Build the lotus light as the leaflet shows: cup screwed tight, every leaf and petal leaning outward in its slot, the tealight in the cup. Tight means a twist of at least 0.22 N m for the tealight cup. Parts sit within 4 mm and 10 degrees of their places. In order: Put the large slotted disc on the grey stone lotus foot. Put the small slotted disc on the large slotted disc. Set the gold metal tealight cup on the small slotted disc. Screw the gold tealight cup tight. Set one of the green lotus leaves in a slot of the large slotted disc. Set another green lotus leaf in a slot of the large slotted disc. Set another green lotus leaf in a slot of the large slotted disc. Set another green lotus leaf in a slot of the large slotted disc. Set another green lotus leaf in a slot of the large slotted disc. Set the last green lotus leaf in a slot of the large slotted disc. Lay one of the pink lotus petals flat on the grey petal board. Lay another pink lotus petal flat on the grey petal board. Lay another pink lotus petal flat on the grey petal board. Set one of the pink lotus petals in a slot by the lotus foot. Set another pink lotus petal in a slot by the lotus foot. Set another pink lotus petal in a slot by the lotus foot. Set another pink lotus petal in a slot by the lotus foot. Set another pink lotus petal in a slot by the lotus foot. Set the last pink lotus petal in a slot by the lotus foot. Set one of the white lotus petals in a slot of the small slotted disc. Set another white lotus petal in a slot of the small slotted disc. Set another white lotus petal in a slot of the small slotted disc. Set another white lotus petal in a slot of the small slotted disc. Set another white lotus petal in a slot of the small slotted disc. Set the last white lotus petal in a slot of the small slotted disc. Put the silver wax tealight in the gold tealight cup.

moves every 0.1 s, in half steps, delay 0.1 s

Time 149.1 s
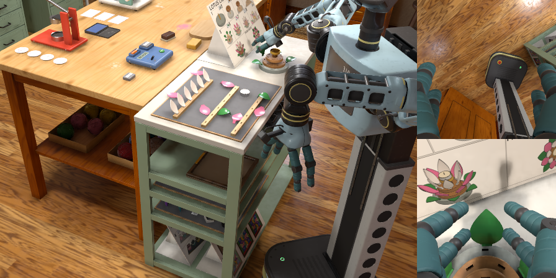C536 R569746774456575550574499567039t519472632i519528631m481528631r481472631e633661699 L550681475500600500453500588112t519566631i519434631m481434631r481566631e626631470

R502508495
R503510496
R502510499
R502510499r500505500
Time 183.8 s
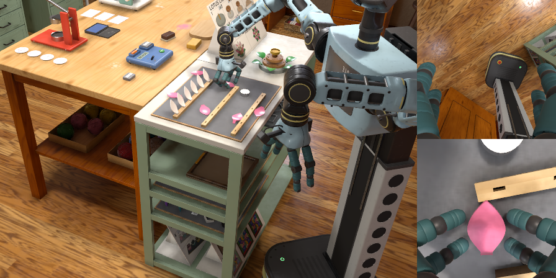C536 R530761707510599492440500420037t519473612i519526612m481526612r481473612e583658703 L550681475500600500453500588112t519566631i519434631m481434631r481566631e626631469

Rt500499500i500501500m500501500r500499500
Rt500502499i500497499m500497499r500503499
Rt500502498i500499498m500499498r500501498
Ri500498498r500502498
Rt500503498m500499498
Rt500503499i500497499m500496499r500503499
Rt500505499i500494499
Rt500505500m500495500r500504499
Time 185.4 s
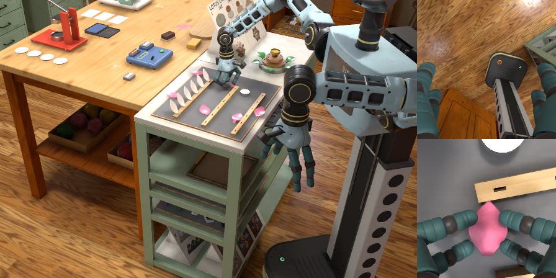C536 R530761707510599492440500420019t519485611i519520610m481522610r481478609e583658703 L550681475500600500453500588112t519566631i519434631m481434631r481566631e626631469

hold
Rt500507498m500499499
Rt500507498
Ri500498498m500499499
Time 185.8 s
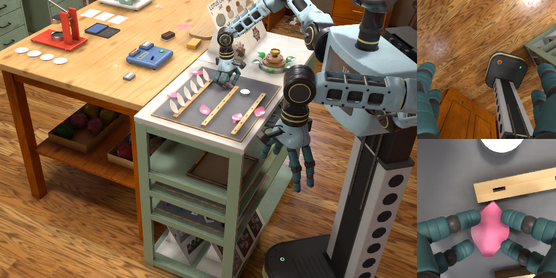C536 R530761707509599492440500420018t519488611i519522611m481524609r481478609e583658703 L550681475500600500453500588112t519566631i519434631m481434631r481566631e626631469

Rt500507498m500499500
Rt500503497i500495497m500497499r500502500
Rt500504495i500492495m500494497r500504498
hold
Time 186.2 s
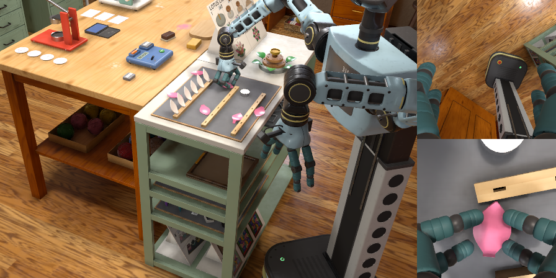C536 R530761707509599492440500420017t519489611i519523611m481524609r481479609e583658703 L550681475500600500453500588112t519566631i519434631m481434631r481566631e626631469

Rt500505496i500493496
Ri500493496r500502499
hold
Rt500506496i500492495m500494498r500502499
hold
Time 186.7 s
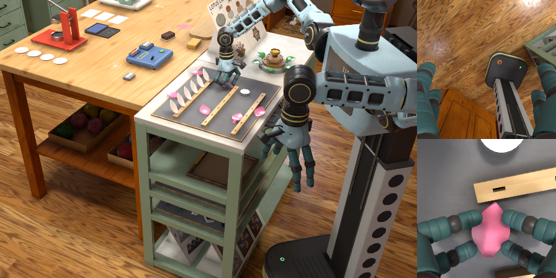C536 R530761707509599492440500420017t519488610i519522610m481523608r481483606e583658703 L550681475500600500453500588112t519566631i519434631m481434631r481566631e626631469

Rt500507495i500490494m500493497r500503498
hold
R504494500
R504490500
R504484500498500501500
R502478499
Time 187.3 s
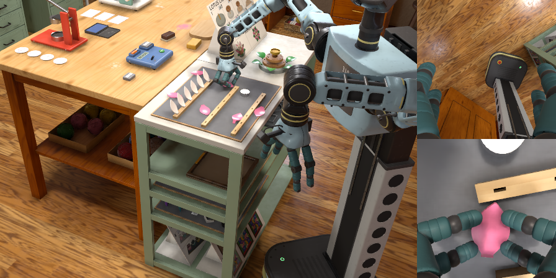C536 R530760707509599492440499420017t519489610i519522610m481523608r481483606e583657703 L550681475500600500453500588112t519566631i519434631m481434631r481566631e626631469

R502474499
R502470499
R502466499
R502464499
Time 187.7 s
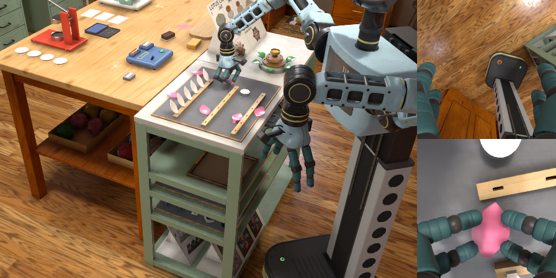C536 R530756707509599492440499420016t519489610i519522610m481523608r481483606e584654703 L550681475500600500453500588112t519566631i519434631m481434631r481566631e626631469

R502474499
hold
hold
hold
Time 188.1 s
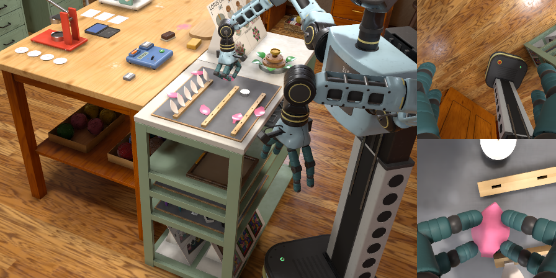C536 R530753707509599492440499420016t519489610i519522610m481522608r481483606e585652702 L550681475500600500453500588112t519566631i519434631m481434631r481566631e626631469

hold
R519486489498498496500
R538474477495496489500
R564470463489488477500
R585474451484482466500
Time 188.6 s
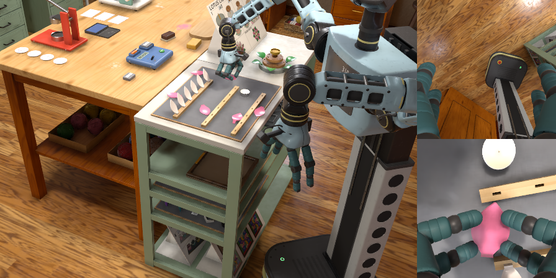C536 R534750704514598490442500419016t519489610i519522610m481522608r481483606e586649702 L550681475500600500453500588112t519566631i519434631m481434631r481566631e626631469

R599478442476478454500
R603482437468474447500
R603482437463474442500
R602484440462474443500
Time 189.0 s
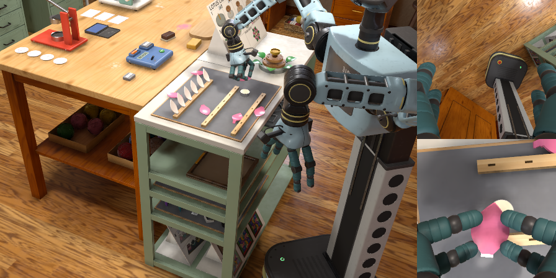C536 R550747694540589479453501412016t519489610i519521609m481522608r481483606e586648701 L550681475500600500453500588112t519566631i519434631m481434631r481566631e626631469

R599486442464478448500
R594486446467482454500
R587490450472486465500
R576496455478490473500
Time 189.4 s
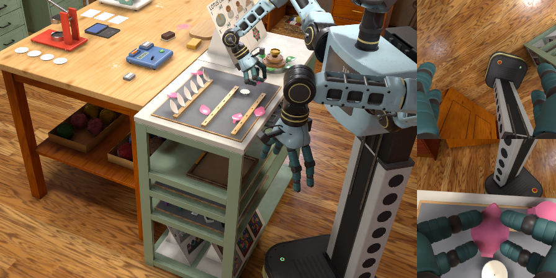C536 R566745685564571470463495407016t519489610i519521609m481522608r481483606e584651702 L550681475500600500453500588112t519566631i519434631m481434631r481566631e626631469

R553512468
R533528482
R516528492
R507518497499500498500
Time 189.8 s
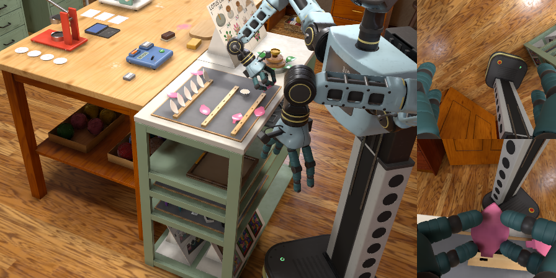C536 R573748681569565468464492407016t519489610i519521609m481522608r481483606e583654702 L550681475500600500453500588112t519566631i519434631m481434631r481566631e626631469

hold
hold
hold
R495502504504500503500
R490506507504498505500
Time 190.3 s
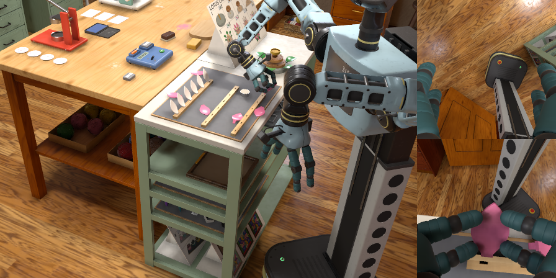C536 R573749681569565468464492407016t519489610i519521609m481522608r481483606e583654703 L550681475500600500453500588112t519566631i519434631m481434631r481566631e626631469

R488510508504498505500
R494512505
R499512503
R501512502501500502500
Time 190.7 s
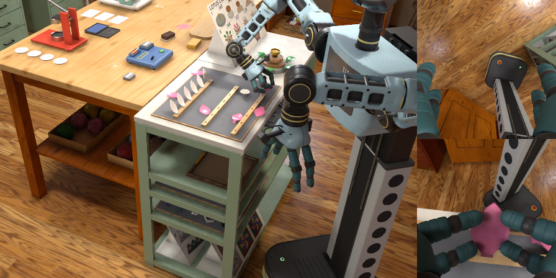C536 R571750682569566470465493406016t519489610i519521609m481522608r481483606e583656703 L550681475500600500453500588112t519566631i519434631m481434631r481566631e626631469

R502512499
R502510499
R502508499
hold
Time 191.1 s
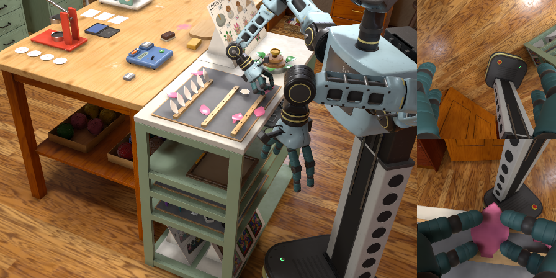C536 R571752682568567470465493406016t519489610i519521609m481522608r481483606e582657703 L550681475500600500453500588112t519566631i519434631m481434631r481566631e626631469

hold
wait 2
R502502499
R502504499
R502506499
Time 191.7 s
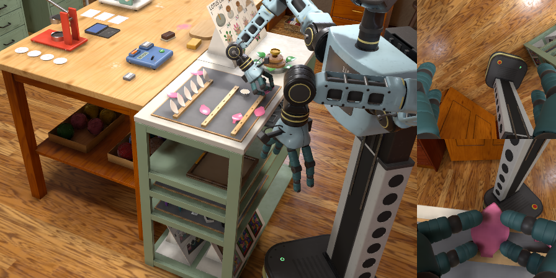C536 R571753682568567470465493406016t519489610i519521609m481522608r481483606e582658703 L550681475500600500453500588112t519566631i519434631m481434631r481566631e626631469

R502506499i500491495m500493497
Rt500504497i500492497m500494499r500503500
Rt500498498i500495498m500495500r500501501
Rt500494499i500497499m500496501r500499502
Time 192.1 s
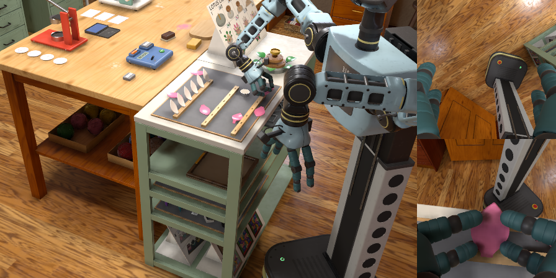C536 R571754682568567470465493406016t519488610i519521609m481522608r481482607e582659703 L550681475500600500453500588112t519566631i519434631m481434631r481566631e626631469

Rt500493499i500498500r500500502
Rm500497501
R504500500t500495500i500501500m500500501r500499501
Rt500497500
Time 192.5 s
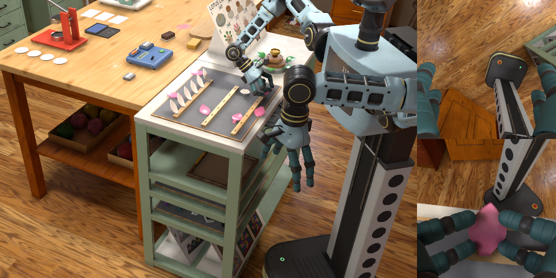C536 R570754682568567470465493406021t519481609i519519610m481520609r481481609e582658703 L549681475500600500453500588112t519566631i519434631m481434631r481566631e626631469

Rt500496500i500504499m500503500r500496500
Rr500496500
Ri500503500
Rm500503501
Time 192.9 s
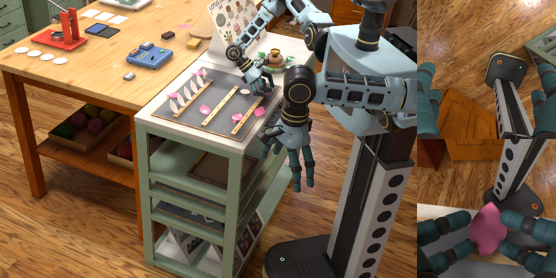C536 R571754682568567470465493406028t519477609i519522609m481522609r481477610e582659703 L550681475500600500453500588112t519566631i519434631m481434631r481566631e626631469

Rt500498500i500503501m500505501r500498500
hold
Ri500502500m500504501
Rm500501500
